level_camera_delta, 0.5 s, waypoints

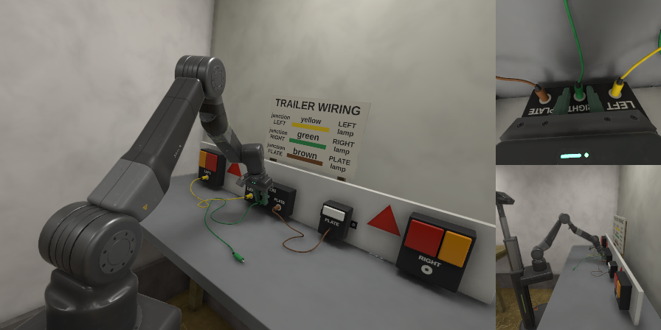R 104 369 980, 28 91 32, -75 0 66, 31. Base. Camera 436, 3 23 97, 99 -12 0

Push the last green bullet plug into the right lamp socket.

R489478484500503499500
